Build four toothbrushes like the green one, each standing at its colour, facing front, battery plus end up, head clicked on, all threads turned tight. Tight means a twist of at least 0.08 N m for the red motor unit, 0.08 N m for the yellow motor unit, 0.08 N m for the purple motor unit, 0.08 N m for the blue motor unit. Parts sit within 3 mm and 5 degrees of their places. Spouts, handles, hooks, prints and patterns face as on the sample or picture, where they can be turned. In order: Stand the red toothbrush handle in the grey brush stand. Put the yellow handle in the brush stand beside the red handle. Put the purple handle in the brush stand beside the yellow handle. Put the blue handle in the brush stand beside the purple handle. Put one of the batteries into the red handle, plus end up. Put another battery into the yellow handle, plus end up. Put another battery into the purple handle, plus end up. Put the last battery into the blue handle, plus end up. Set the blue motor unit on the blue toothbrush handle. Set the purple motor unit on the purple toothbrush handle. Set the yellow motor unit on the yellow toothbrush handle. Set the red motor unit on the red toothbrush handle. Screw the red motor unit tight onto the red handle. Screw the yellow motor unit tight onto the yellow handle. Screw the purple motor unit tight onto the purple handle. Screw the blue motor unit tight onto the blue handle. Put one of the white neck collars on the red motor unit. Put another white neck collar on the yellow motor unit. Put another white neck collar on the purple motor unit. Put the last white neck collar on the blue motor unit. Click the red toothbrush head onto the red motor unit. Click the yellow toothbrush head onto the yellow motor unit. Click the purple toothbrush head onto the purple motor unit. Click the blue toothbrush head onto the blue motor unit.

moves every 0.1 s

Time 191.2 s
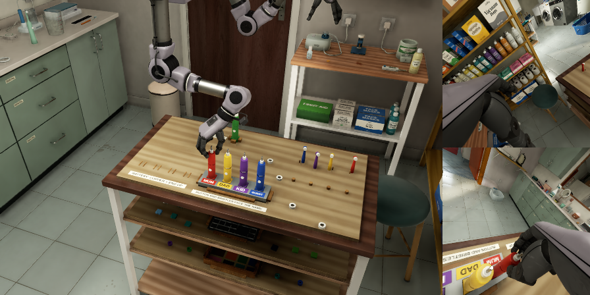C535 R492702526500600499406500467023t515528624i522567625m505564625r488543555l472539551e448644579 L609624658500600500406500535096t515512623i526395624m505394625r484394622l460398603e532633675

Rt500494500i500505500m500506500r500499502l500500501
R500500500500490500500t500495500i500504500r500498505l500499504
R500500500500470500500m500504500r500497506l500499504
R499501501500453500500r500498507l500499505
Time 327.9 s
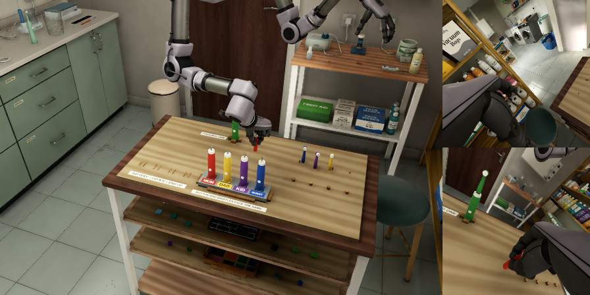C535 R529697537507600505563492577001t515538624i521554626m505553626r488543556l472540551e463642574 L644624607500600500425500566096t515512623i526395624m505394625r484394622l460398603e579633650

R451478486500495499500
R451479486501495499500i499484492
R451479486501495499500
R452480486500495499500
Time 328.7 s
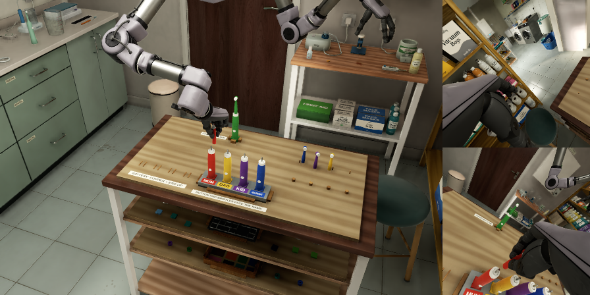C535 R493682527508600506552491585001t515538624i521554625m505554626r488543556l472540551e419612549 L644624607500600500425500566096t515512623i526395624m505394625r484394622l460398603e579633650

R488499496500499500500
R496501500
hold
hold
hold
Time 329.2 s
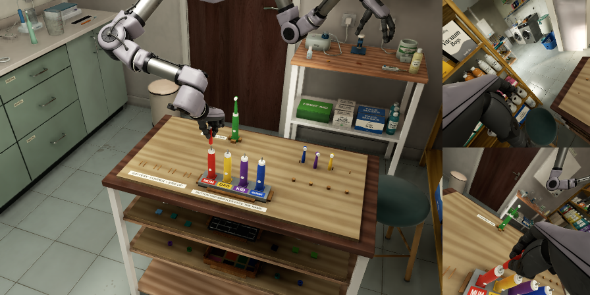C535 R491682526508599506552491585002t515538624i521554625m505553626r488543556l472540551e417608547 L644624607500600500425500566096t515512623i526395624m505394625r484394622l460398603e578633650

hold
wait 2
R500501499500498499500
R501504499501495499500
R501506499501493499500
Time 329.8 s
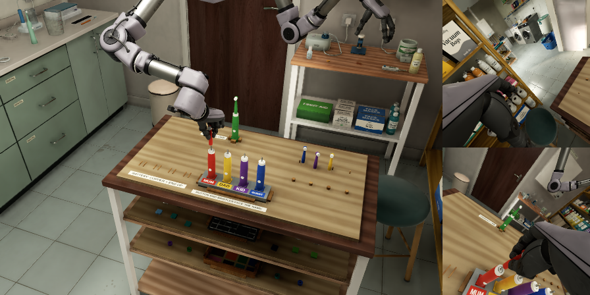C535 R491683526509599507548490587002t515538624i521554625m505553626r488543556l472540551e418610547 L644624607500600500425500566096t515512623i526395624m505394625r484394622l460398603e578633650

R502505499501494499500
R501504499
R500503500
R500503500
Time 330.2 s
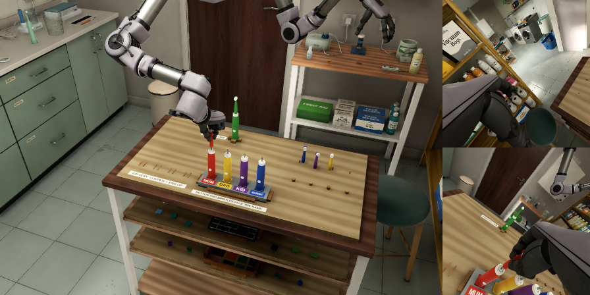C535 R491685526510599508545489589002t515538624i521554625m505553626r488543556l472540551e421614549 L644624607500600500425500566096t515512623i526395624m505394625r484394622l460398603e578633650

R500503500
R500505500
R500505500
R500504500
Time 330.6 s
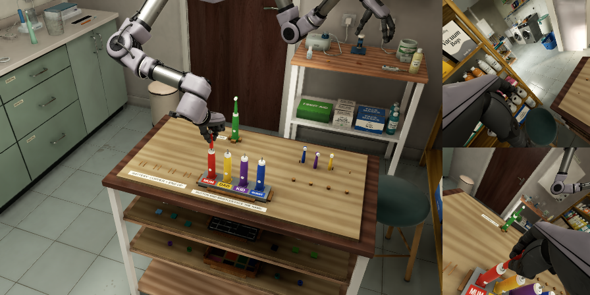C535 R491686526510599508545489589001t515538624i521554625m505553626r488543556l472540551e422616550 L644624607500600500425500566096t515512623i526395624m505394625r484394622l460398603e578633650

R500499500t501523490i499486494m500487493
hold
hold
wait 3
R500501500
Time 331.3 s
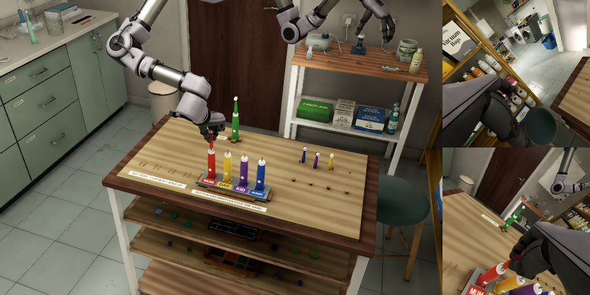C535 R491686526510599508545489589001t515538624i521554625m505553626r488543556l472540551e422615549 L644624607500600500425500566096t515512623i526395624m505394625r484394622l460398603e578633650

R500503500
R500506500
R500507501t502526489i499485494m500485492
R499508502t502528487i499484493m500484491
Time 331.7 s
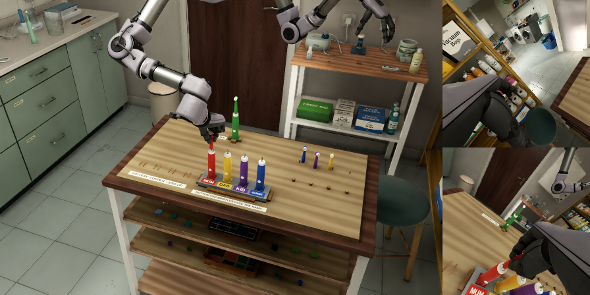C535 R491688526510599508545489589001t515538624i521554625m505553626r488543556l472540551e423617550 L644624607500600500425500566096t515512623i526395624m505394625r484394622l460398603e578633650

R499508502
R499508502
R499510502
R499511502
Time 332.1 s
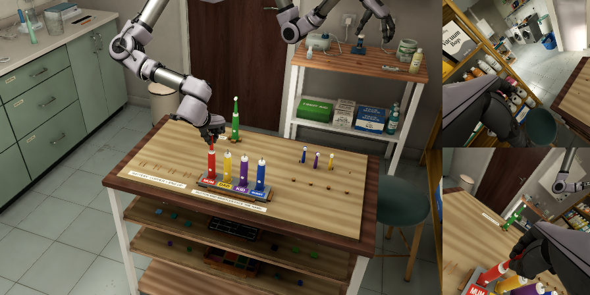C535 R491689526510599508545489589001t515538624i521554625m505554626r488543556l472540551e424618551 L644624607500600500425500566096t515512623i526395624m505394625r484394622l460398603e578633650

R498512503t504529486
R498512503
R498514503500500501500
R498516504
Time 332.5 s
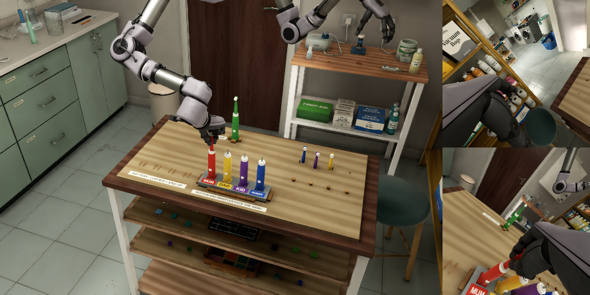C535 R491690526510599508544489589001t515539624i521554625m505554625r488543556l472540551e424619552 L644624606500600500425500566096t515512623i526395624m505394625r484394622l460398603e578633650

R500501502500500500500
R499500502
hold
hold
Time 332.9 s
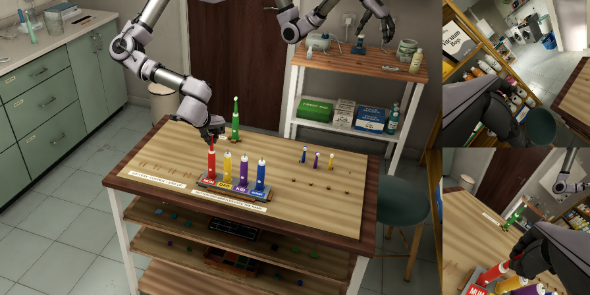C535 R491689526510599508544489589001t515538624i521554625m505554626r488543556l472540551e424618551 L644624607500600500425500566096t515512623i526395624m505394625r484394622l460398603e578634650

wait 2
R498500500500500501500
R497497499
hold
Rt502522491i499488495m500487493
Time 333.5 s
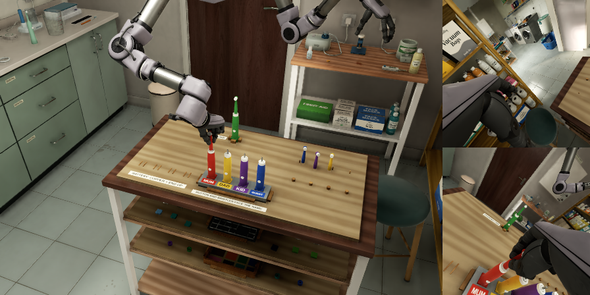C535 R491689526510599508544489589001t515538624i521554625m505554626r488543556l472540551e423617551 L644624607500600500425500566096t515512623i526395624m505394625r484394622l460398603e579633650

Rt502521492i499489496m500488494
hold
hold
R500501500
R500502500t501516494i499491496m500491495
